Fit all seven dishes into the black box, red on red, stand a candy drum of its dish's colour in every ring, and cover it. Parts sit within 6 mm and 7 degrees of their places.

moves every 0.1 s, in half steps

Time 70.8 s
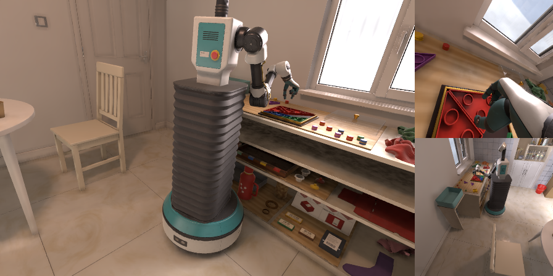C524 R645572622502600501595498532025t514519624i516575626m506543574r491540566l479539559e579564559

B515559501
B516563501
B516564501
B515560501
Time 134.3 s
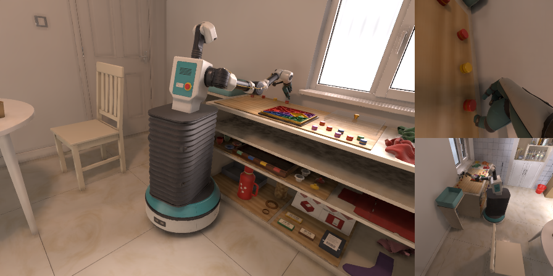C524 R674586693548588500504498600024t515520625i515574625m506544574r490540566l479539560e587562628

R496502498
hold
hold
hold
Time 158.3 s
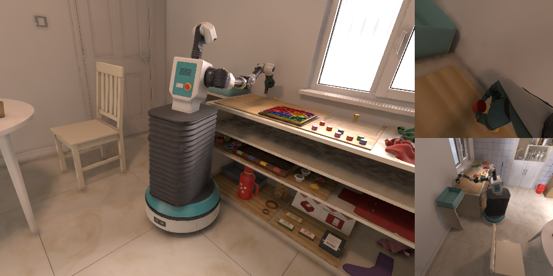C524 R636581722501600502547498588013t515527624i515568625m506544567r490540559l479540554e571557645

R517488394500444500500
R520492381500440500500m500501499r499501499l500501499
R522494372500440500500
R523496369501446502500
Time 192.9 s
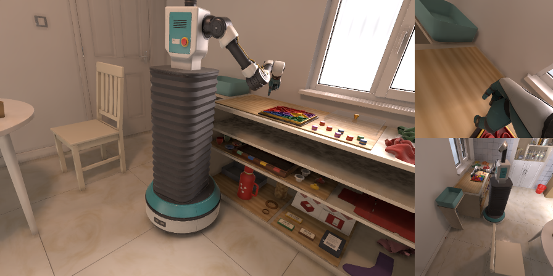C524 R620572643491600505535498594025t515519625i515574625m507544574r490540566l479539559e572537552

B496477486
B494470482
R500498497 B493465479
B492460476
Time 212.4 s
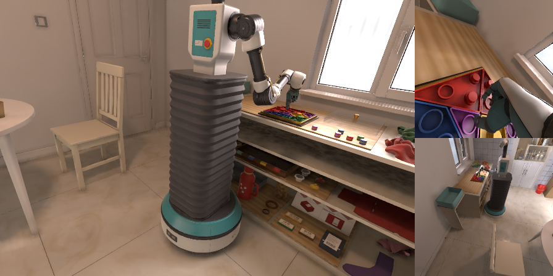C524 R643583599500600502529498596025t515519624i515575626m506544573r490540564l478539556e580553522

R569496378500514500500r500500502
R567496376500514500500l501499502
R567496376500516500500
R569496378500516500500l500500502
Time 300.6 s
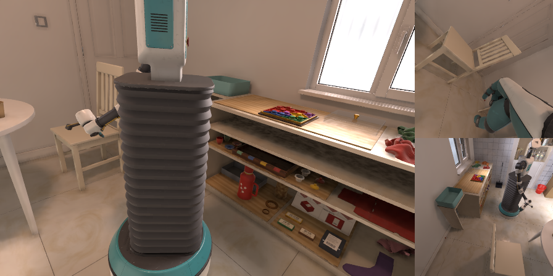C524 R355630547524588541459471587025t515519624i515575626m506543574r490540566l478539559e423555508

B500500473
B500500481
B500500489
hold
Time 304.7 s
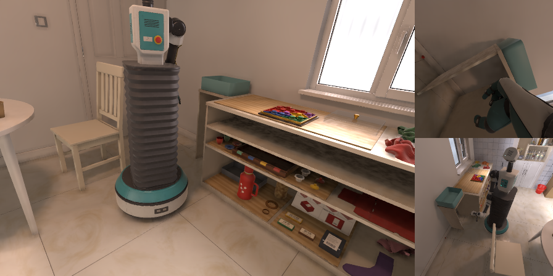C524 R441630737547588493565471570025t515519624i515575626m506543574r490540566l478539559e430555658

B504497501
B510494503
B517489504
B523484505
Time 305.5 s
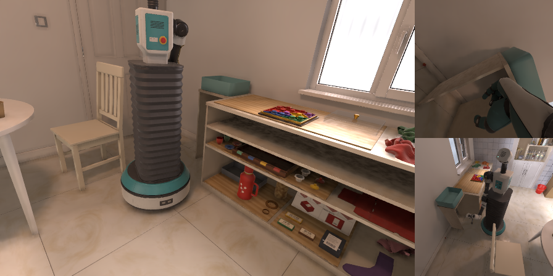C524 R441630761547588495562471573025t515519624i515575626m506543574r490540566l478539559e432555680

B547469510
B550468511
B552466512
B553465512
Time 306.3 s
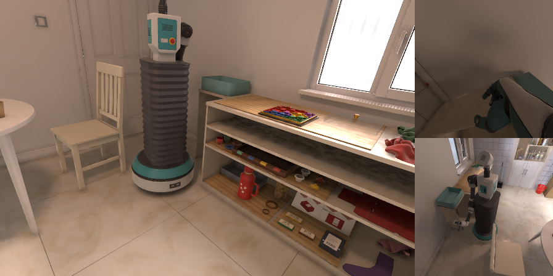C524 R437630812547588498558471576025t515519624i515575626m506543574r490540566l478539559e434555733

B547469511
B545470510
B540473509
B537476508
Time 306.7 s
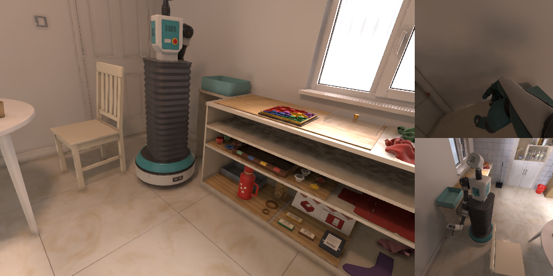C524 R434630835547588499555471578025t515519624i515575626m506543574r490540566l478539559e434555756

B531480507
B526483506
B520487505
B514491503
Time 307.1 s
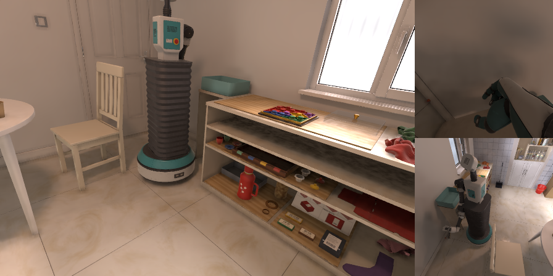C524 R432630849547588500554471579025t515519624i515575626m506543574r490540566l478539559e433555770

B507495502
hold
hold
hold
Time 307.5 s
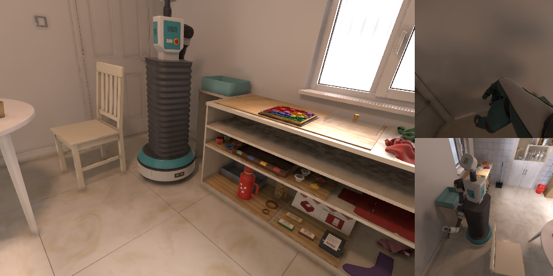C524 R432630851547588500554471579025t515519624i515575626m506543574r490540566l478539559e433555772

hold
hold
hold
hold
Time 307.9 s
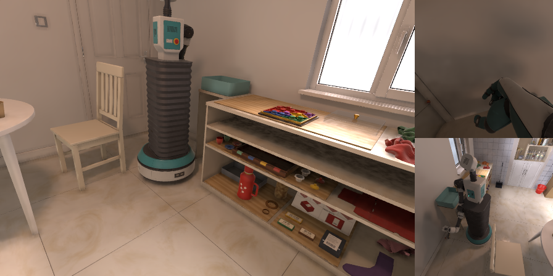C524 R432630851547588500554471579025t515519624i515575626m506543574r490540566l478539559e433555772

hold
R499498498
R500506497e500510500
R500522497e502526499
R500540497e502544499
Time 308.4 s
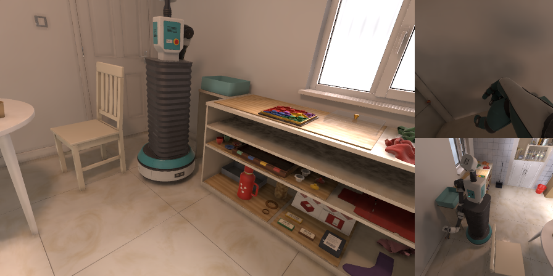C524 R432632851547588500554471579025t515519624i515575626m506543574r490540566l478539559e433556772

R499554498e500550503
R500554500e498552504
R500546500e500550500
R499542498e502550499
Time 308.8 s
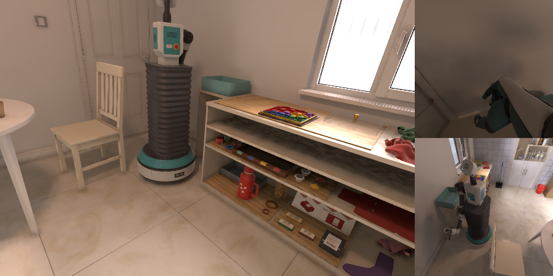C524 R432643851547588500554471579025t515519624i515575626m506543574r490540566l478539559e433566773

R499542498e500550497
R499542498e500552497
R499538498e502552496
R499530498e504552492
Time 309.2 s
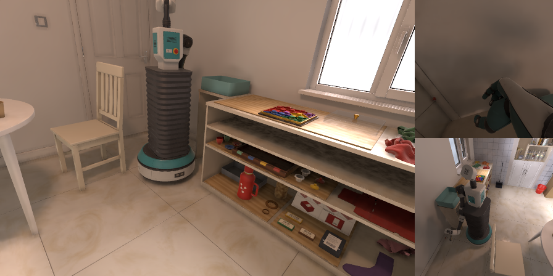C524 R432652851547588500554471579025t515519624i515575626m506543574r490540566l478539559e433576772

R497514500e504542489
hold
hold
hold
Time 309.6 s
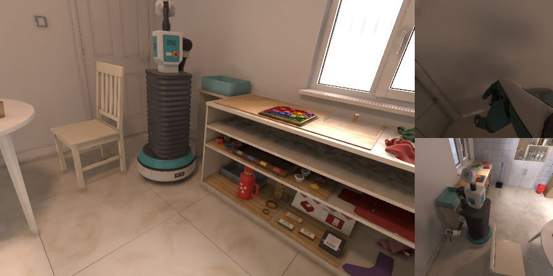C524 R431653851547588500554471579025t515519624i515575626m506543574r490540566l478539559e433581771

hold
hold
R516506510499502506500t500492500i500507500
R533514522499502511500t500480500i500519500
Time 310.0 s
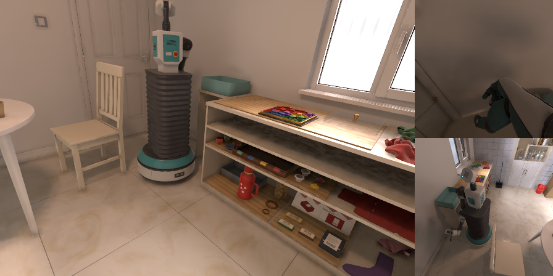C524 R432654852546589500554472579027t515518625i515576626m506543574r490540566l478539559e434581771

R554520539499504521500t501474499i500525499
R570526546500506528500t501479499i501519499
R586534549499508537500t500487498i500512498
R588544537498508542500
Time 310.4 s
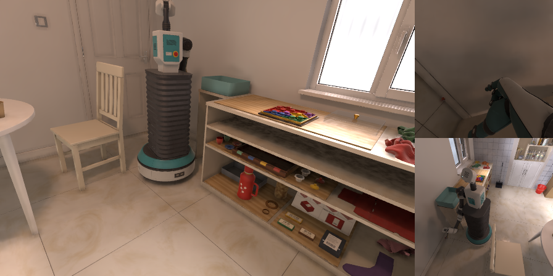C524 R444660860530595498561483577068t515490624i515603625m506543574r490540566l478539559e444582776

R570558495494508541500
R550570447489506534500
R534576414485506530500t500499500
R530572404484506528500
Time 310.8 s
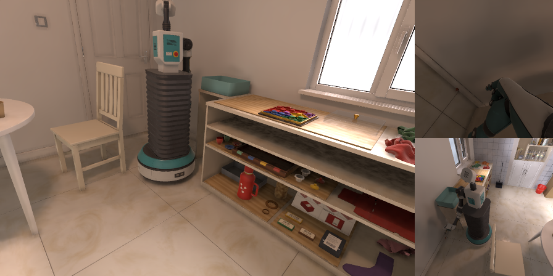C524 R455673853505599491567503575071t515488623i515605624m506543574r490540566l478539559e455583773

R529568402486508527500
R531564401486508527500
R528552411489510524500
R524538427492508519500
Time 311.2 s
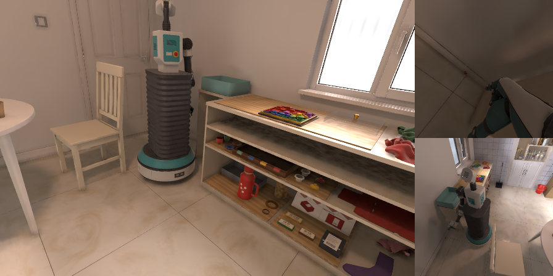C524 R460686835487597482568522570072t515488623i515605624m506543574r490540566l478539559e463584764

R517524448496506514500
R511516463496504508500
R507508479497504505500
R502502490
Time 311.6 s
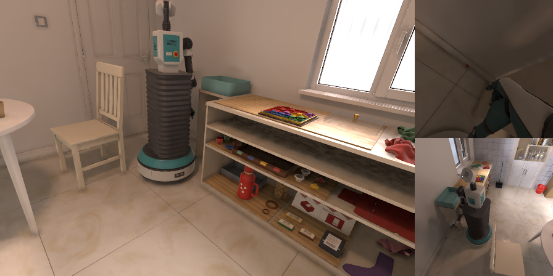C524 R462690826479596480569529566072t515488623i515605624m506543574r490540566l478539559e467583760

hold
R499498498
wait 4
R500498500
hold
hold
hold
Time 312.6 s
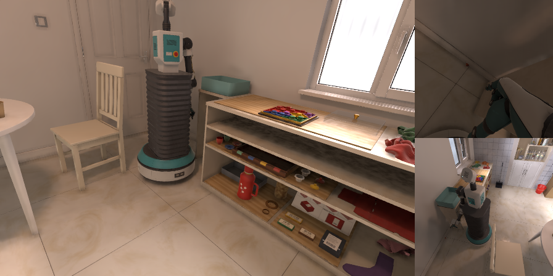C524 R462690826479596479569530566072t515488623i515605624m506543574r490540566l478539559e467583760

R500502500
R500510500e501512502
R499520498e503524500
R500530497e505536496
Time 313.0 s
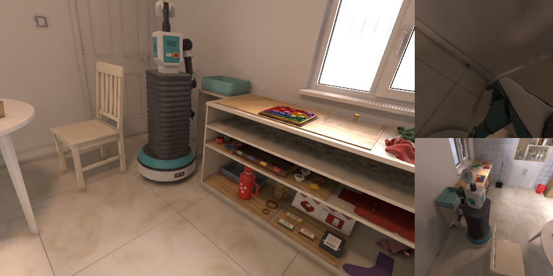C524 R462694826479596479569530566072t515488623i515605624m506543574r490540566l478539559e466585760

R500536497e504542499
R502544499e500546503
R500554500e495548509
R500552500e496548508
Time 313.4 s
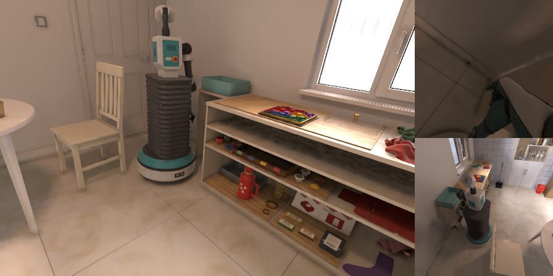C524 R463702826479595479569530566072t515488623i515605624m506543574r490540566l478539559e466594761

R500550497499500498500e497548505
R500544497e503548500
R499542498e503548500
R499540498e506548498
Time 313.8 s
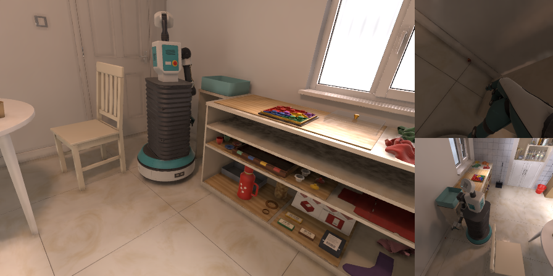C524 R463713825479595479569530566072t515488623i515605624m506543574r490540566l478539559e466603761

R502542499e504548499
R502546499e503548500
R500544500e504548499
R499544498e503550500
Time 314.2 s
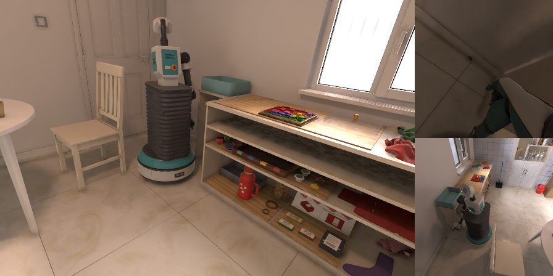C524 R463722825479595479569530566072t515488623i515605624m506543574r490540566l478539559e467612761

R500542497e504548499
R500542497e504546499
R500540500e504548499
R500544500e503550500
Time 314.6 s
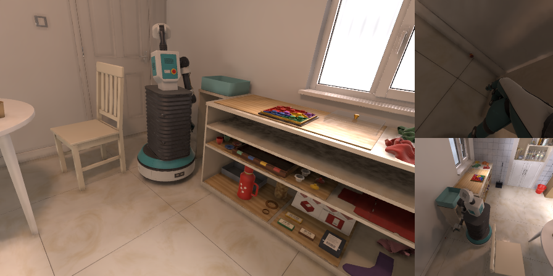C524 R463731825480596479569530566072t515488623i515605624m506543574r490540566l478539559e468622760

R500544500500500500500e504550499
R500546497e504550499
R499540498e506550498
R499542498e506548498
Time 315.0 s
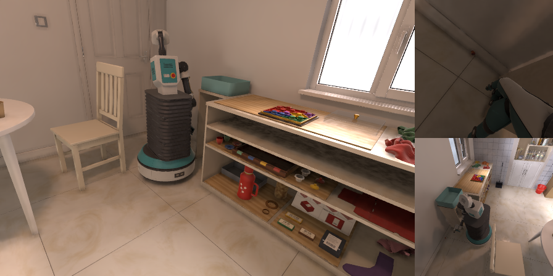C524 R463740825480595478569530566072t515488623i515605624m506543574r490540566l478539559e468631760

R500542500e506550501
R500544500e506550501
R500540500e507550499
R499542498e506550498
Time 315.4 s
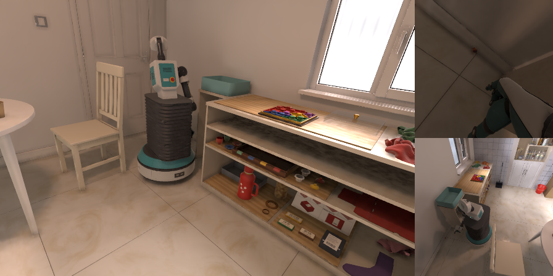C524 R463749825480595478569530566072t515488623i515605624m506543574r490540566l478539559e470641760

R500542500e507550499
R498544501e506550501
R498540504e506550501
R498540501e507548499
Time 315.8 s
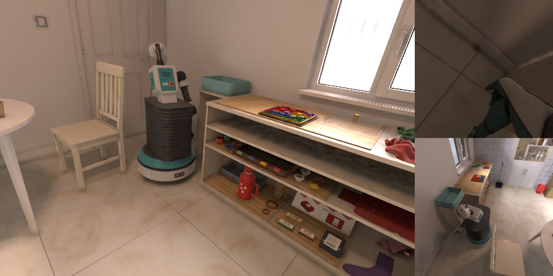C524 R463758825480595478569530566072t515488623i515605624m506543574r490540566l478539559e471651759

R498534501e512546498
R497528503501500502500e515544496
R497518505e512532498
R497510505e506518501
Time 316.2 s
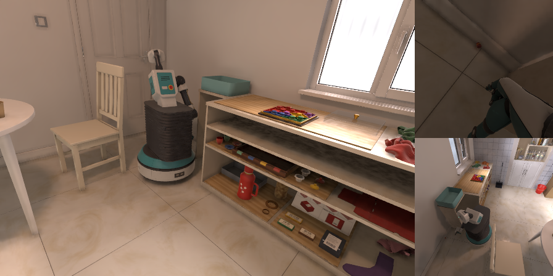C524 R462763826479595479569530566072t515488623i515605624m506543574r490540566l478539559e473659758

R497500503503500500500
hold
R500498497
hold
hold
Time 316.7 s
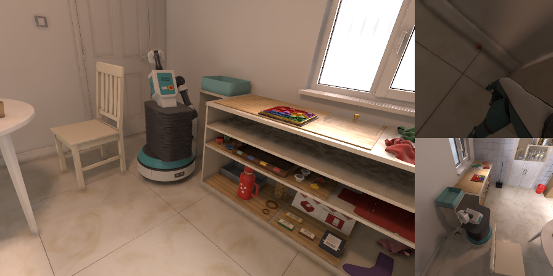C524 R462763826479596480569529566072t515488623i515605624m506543574r490540566l478539559e473659758

hold
B504501497
B509501493
B515502489
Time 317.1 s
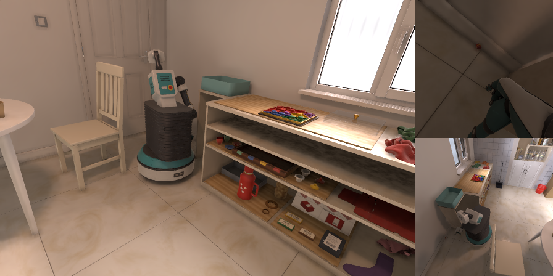C524 R462763828479596480570529565072t515488623i515605624m506543574r490540566l478539559e472660759

B520503485
B525503481
B529504478
B534504475
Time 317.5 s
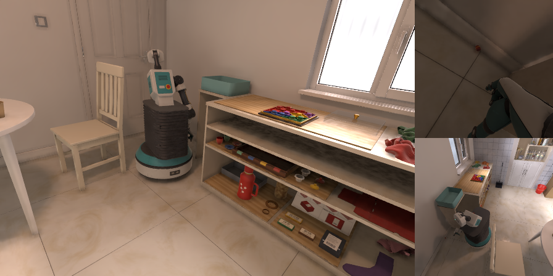C524 R460763833477596481574529561072t515488623i515605624m506543574r490540566l478539559e468660764

B539505471
B543505468
B546506465
B549506463
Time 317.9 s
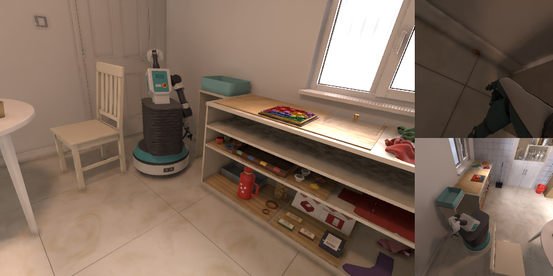C524 R459763843476596484579529554072t515488623i515605624m506543574r490540566l478539559e460660773

B553506460
B555506459
B557506458
B558506456
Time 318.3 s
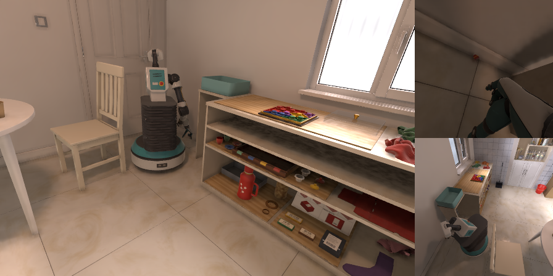C524 R458763856474596487585529544072t515488623i515605624m506543574r490540566l478539559e451660786

B559506455
B559506455
B560506455
B558506457
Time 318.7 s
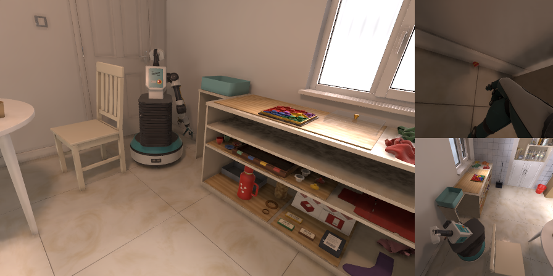C524 R459763867473596490590529533072t515488623i515605624m506543574r490540566l478539559e443660801

B558507457
B555507458
B553506460
B551505462
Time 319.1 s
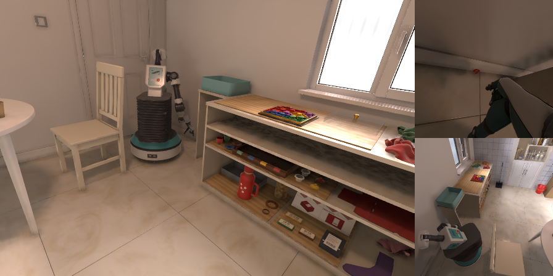C524 R462763880472596493593529522072t515488623i515605624m506543574r490540566l478539559e437660816

B548505464
B545505466
B541505469
B537505472
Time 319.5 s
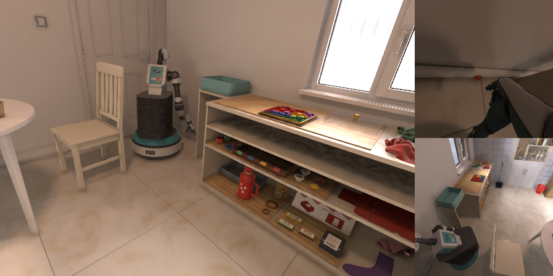C524 R465763891471596496595529512072t515488623i515605624m506543574r490540566l478539559e434660828

B532504476
B527503479
B522503483
B518503487
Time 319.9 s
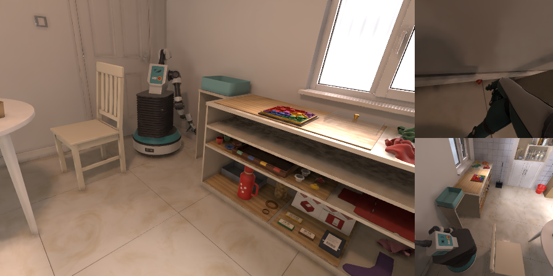C524 R468763896471596498595529507072t515488623i515605624m506543574r490540566l478539559e433659836

B513502491
B507501495
hold
hold
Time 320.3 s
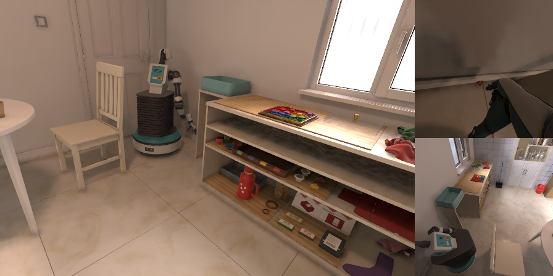C524 R468763898471596498595529505072t515488623i515605624m506543574r490540566l478539559e432659839

Ri502502500
hold
Ri502502500
Ri502502500
Ri502502500
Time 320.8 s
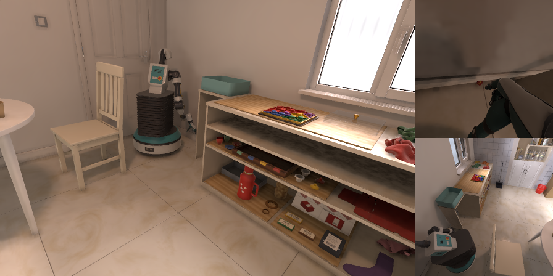C524 R468763898471596498595529505072t515488623i518607624m506543574r490540566l478539559e432660839

Ri502502499
Ri502502499
Ri502502499
Ri502504499
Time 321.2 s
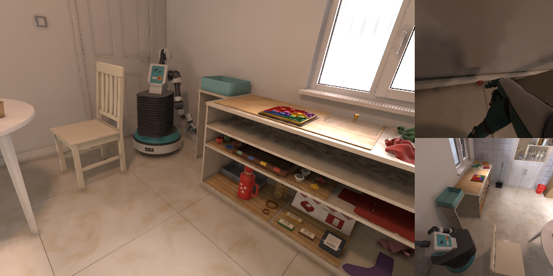C524 R468763898471596498595529505073t515488623i520609623m506543574r490540566l478539559e432660839

Ri502504499
Ri502503499
hold
Ri501502499
R500500497498498501500
R502508493498494504500
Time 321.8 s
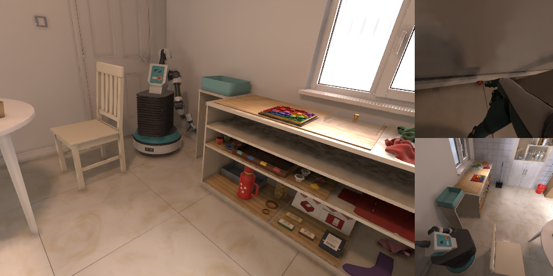C524 R468764897470596498595530505075t515488623i523613621m506543574r490540566l478539559e432660839

R504520486496486508500
R508530481494480512500
R511536476493476513500
R516538469494472515500
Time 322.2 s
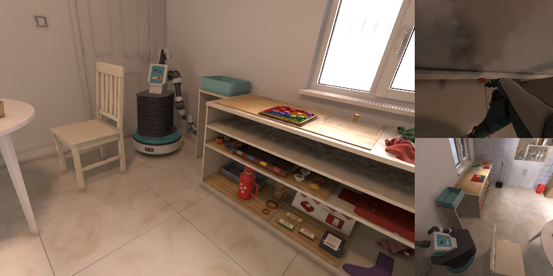C524 R469769894464593491592537515075t515488623i523613621m506543574r490540566l478539559e435660842

R522534467496474514500
R525526470498478510500
R520516477499484506500
R514508486500488503500
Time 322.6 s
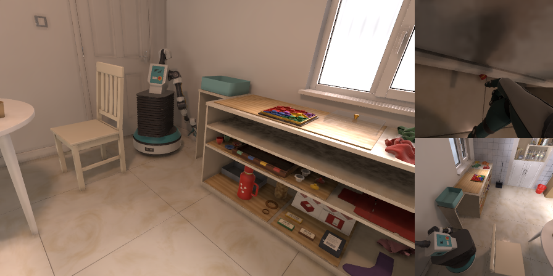C524 R473775888459590483586544528075t515488623i523613621m506543574r490540566l478539559e440661845

R510504490501492502500
hold
R502498496
hold
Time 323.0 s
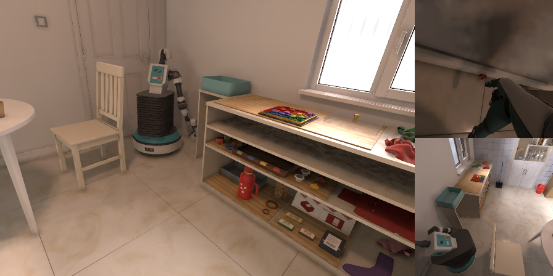C524 R474776887459590482584544531075t515488623i523613621m506543574r490540566l478539559e441661846

hold
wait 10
R503502507503510497500
R510508515506522495500
R512512518509530495500
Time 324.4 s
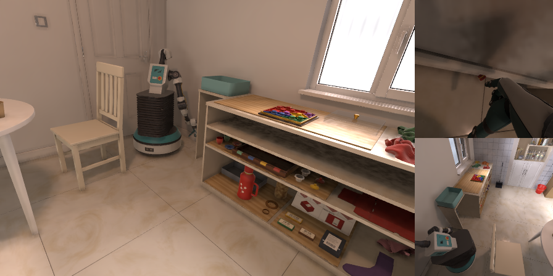C524 R475777887459590485586543528075t515488623i523613621m506543574r490540566l478539559e440661847

R512512518511530494500
R512510518509530492500
R512510521509528492500
R511510520508528494500
